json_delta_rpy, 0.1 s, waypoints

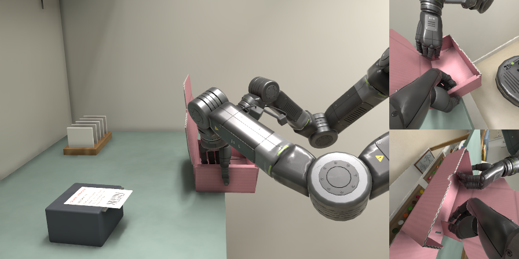R 555 -138 854, 60 -24 -76, 23 96 -13, 2, tips 15 38 124, 21 56 126, 1 53 124, -12 50 119, -28 53 109. L 519 42 836, -15 10 -98, -10 99 12, 11, tips 16 -36 123, 21 -62 125, 4 -62 124, -12 -63 122, -28 -61 109. Base. Camera 472 853 1200, 15 -95 -28, -99 -15 -1

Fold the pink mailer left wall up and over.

{"right": {"position": {"x": -9.4, "y": 4.4, "z": 17.2}, "rotation": {"roll": -0.1, "pitch": 0.1, "yaw": 0.0}, "grip": 0.00, "thumb": {"thumb_x": -0.8, "thumb_y": 0.7, "thumb_z": -0.5}, "index": {"index_x": 0.0, "index_y": -0.1, "index_z": -0.1}, "middle": {"middle_x": 0.3, "middle_y": 0.3, "middle_z": -0.6}, "ring": {"ring_x": 0.1, "ring_y": 0.7, "ring_z": 0.2}, "little": {"little_x": 0.0, "little_y": 0.5, "little_z": 0.0}}, "left": {"position": {"x": -0.3, "y": 0.6, "z": -1.0}, "rotation": {"roll": 0.2, "pitch": -0.2, "yaw": 0.3}, "grip": 0.02, "thumb": {"thumb_x": 0.3, "thumb_y": -7.7, "thumb_z": -2.5}, "index": {"index_x": 0.2, "index_y": 4.8, "index_z": -1.6}, "middle": {"middle_x": 0.1, "middle_y": 3.5, "middle_z": -1.5}, "ring": {"ring_x": 0.0, "ring_y": 0.5, "ring_z": 0.0}, "little": {"little_x": 0.0, "little_y": 0.2, "little_z": 0.0}}, "base": {"forward": -0.2, "left": 0.0, "turn_left": 0.0}}
